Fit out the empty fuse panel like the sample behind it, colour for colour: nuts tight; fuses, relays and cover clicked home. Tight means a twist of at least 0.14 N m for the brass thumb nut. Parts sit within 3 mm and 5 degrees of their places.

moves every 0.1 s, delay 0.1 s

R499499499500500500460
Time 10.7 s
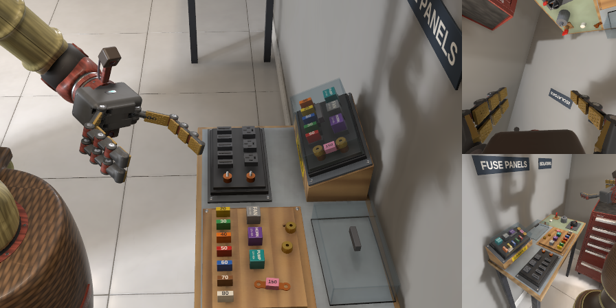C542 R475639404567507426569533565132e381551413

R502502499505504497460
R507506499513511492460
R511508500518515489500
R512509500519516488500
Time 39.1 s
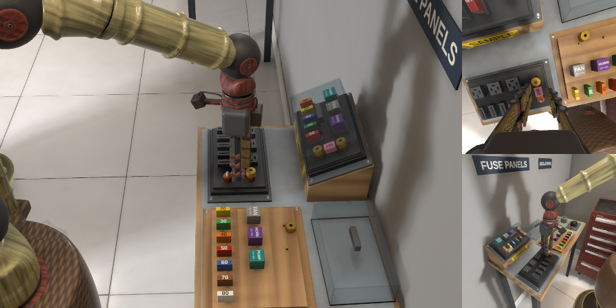C542 R502711476502600500483500401036e419595433

R526499492
R533499490
R530499490
R518498497
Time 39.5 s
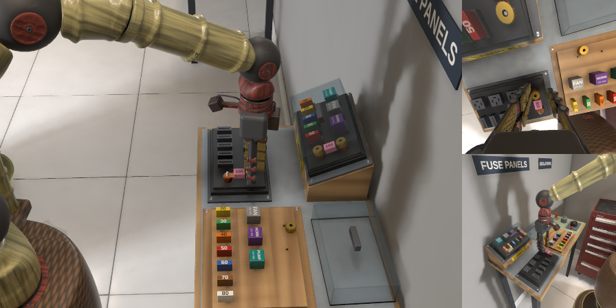C542 R513711474500600501484501401038e425597434

R501498504
R475498509
R457498509
R464498501
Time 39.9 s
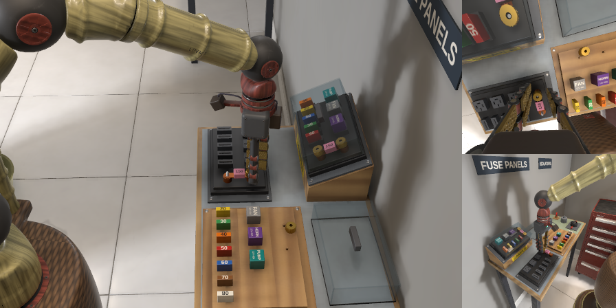C542 R512711475500600500483501401036e425597434

R485498493
R510500490
R526499492
R535499490
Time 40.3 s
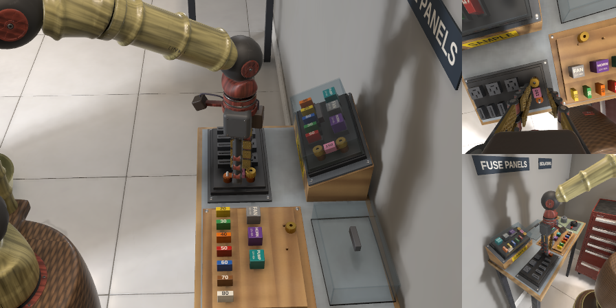C542 R505711475501600501484501401037e420595433

R532499490
R519498497
R505498503499500499500
R491498507499493499500
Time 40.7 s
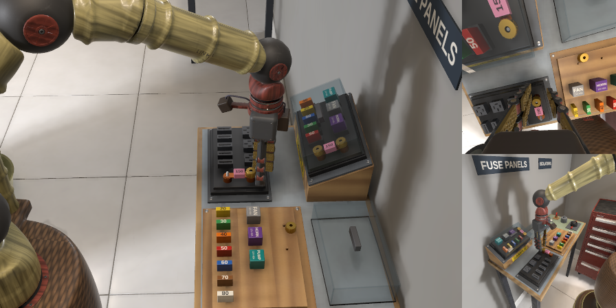C542 R516711474500600501484501401036e428598434

R484497508500485499500
R487498506500485499500
R495498501500489499500
R499499499500494500500
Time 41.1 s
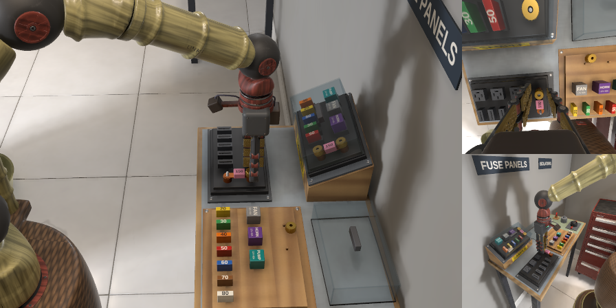C542 R511711477501600500501500400036e425597435

hold
hold
R499498499500500500464
hold
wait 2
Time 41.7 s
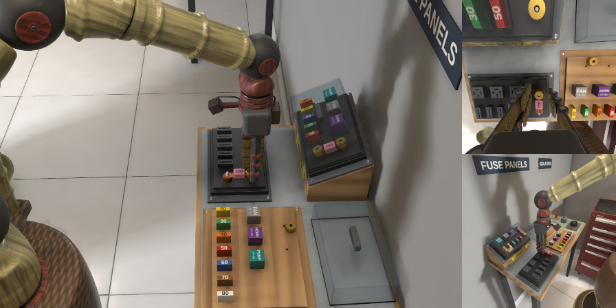C542 R511711476501600500505500400036e425597435

hold
hold
hold
hold
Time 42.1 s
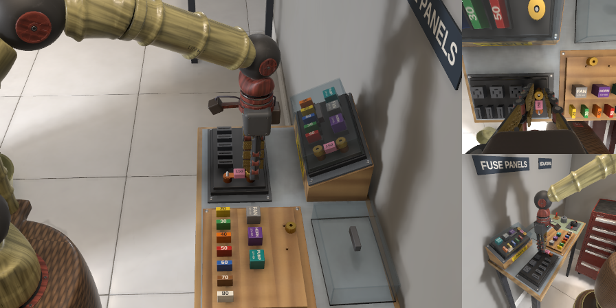C542 R511711477501600500505500400020e425597435

hold
hold
hold
hold
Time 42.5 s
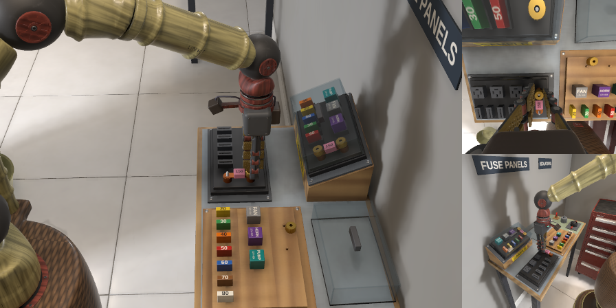C542 R511711477501600500505500400019e425597435

R499498499500501500500
R499498499500508500500
R499498498500515500500
R499498498500519500500
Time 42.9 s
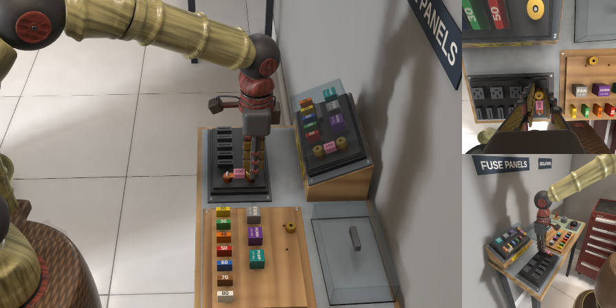C542 R511711477501600500501500400019e425597435

R498498498500520499500
R498498498500521499500
R498498498500520500500
R499498498500513500500
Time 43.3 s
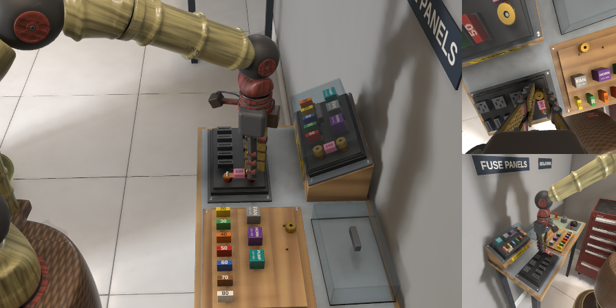C542 R511711476501600500475501403019e425597435

hold
hold
R498498499500502500510
hold
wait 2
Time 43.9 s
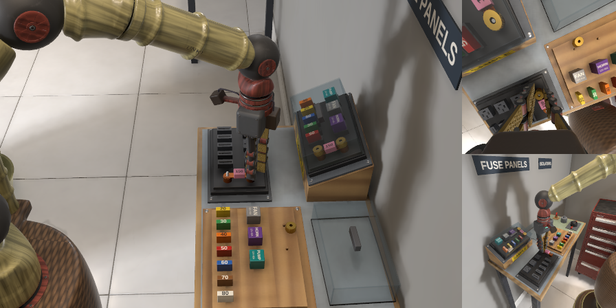C542 R511711476501600500466501406019e425596435

hold
hold
R500496499
R500487499
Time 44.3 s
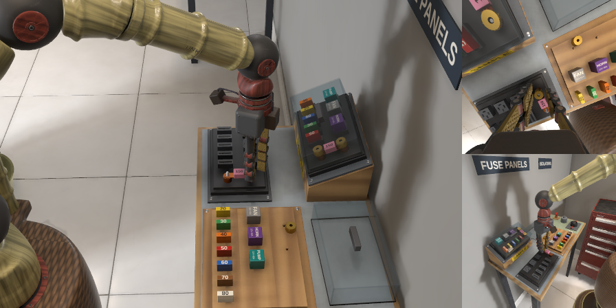C542 R511711476501600500464501407029e425596435

R501477496500498500506
R508476483500487500500
R516483468500476500500
R520494460500470501500
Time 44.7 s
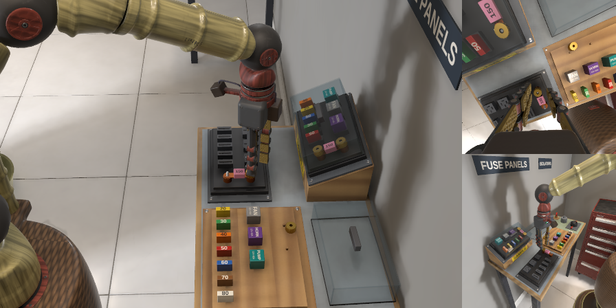C542 R513704473502600500472501404035e423595433

R522500459500468500500
R522503459500468500500
R521504460500469500500
R518511464499471499500
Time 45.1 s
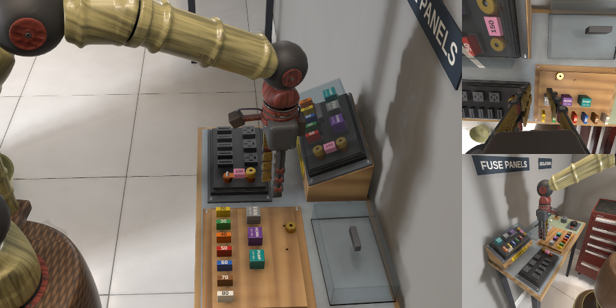C542 R523703456501600501517501401035e428595428

R515516470499475499500
R509519481499485499500
R504517491499494499500
R499510497
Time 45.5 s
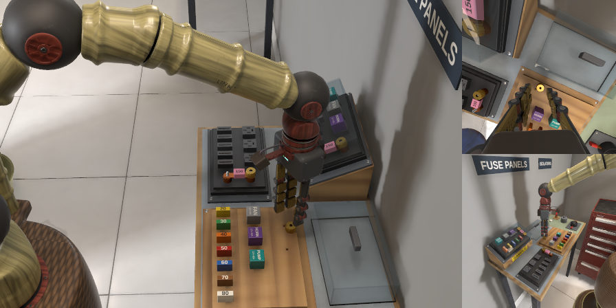C542 R530710443501600501549500413035e435598425

hold
hold
R499498499
R500500499
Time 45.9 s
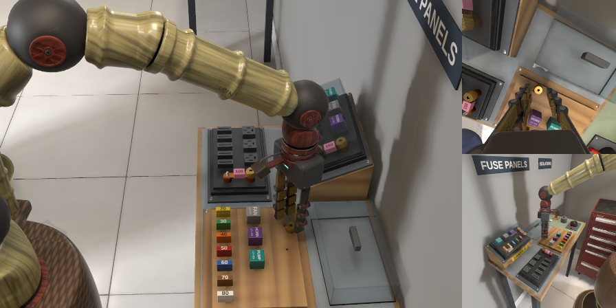C542 R530713443501600500551499414035e435599425

R500506500
R499512500
R498509500
hold
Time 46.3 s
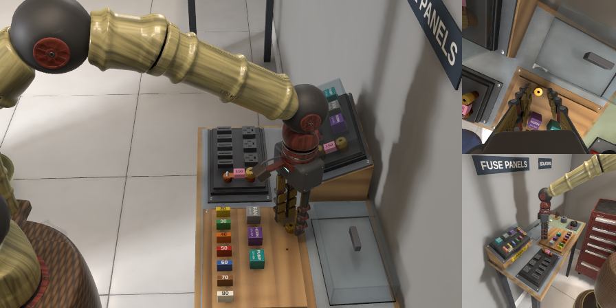C542 R530716443501600500550499414035e437600425

R499497499501500500500
R499498499501500500465
hold
hold
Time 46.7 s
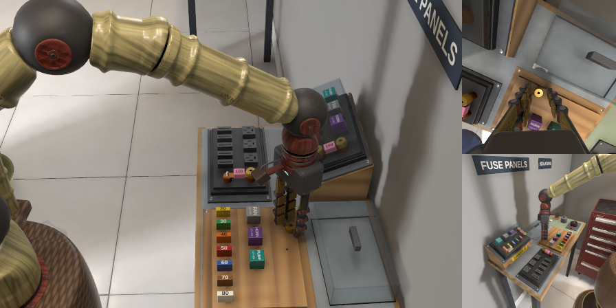C542 R530717443501600500550500414035e437600425

hold
hold
hold
hold
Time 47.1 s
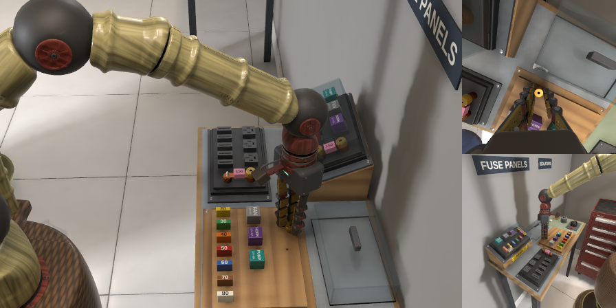C542 R530717443501600500550500414020e437601425

hold
hold
hold
hold
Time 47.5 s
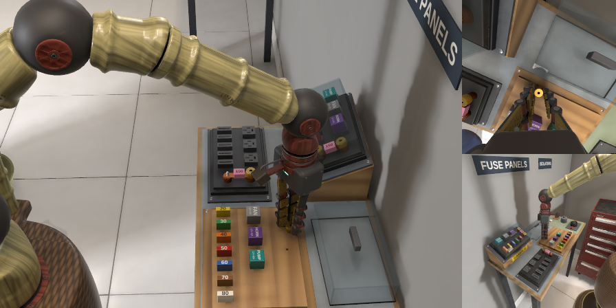C542 R530717443501600500550500414019e437601425

hold
R499487499
R497475500500499500500
R490468508500490500500
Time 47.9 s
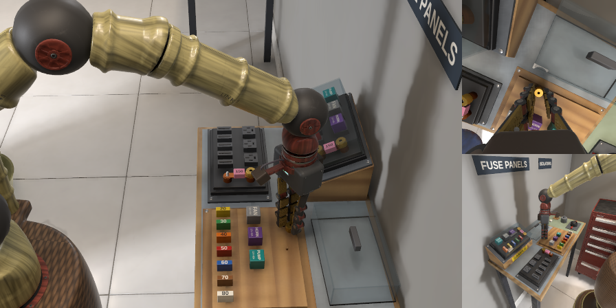C542 R530717443501600500550500414019e436600425

R481470518500481500500
R473478526500474500500
R467487531500471501500
R465493533500469501500
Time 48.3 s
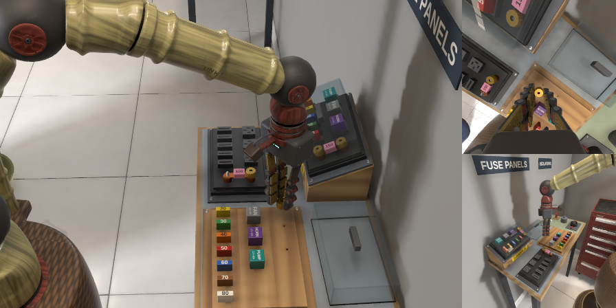C542 R523704450502600500570499429019e427595426

R466493534500469501500
R466494534501469501500
R466495533501471501500
R468499530501477500500
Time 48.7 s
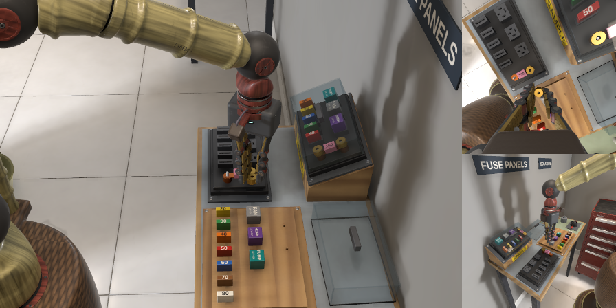C542 R508702465501600500594499467019e418592429

R473503525500485500500
R483510515500493501500
R493513506
R498509500
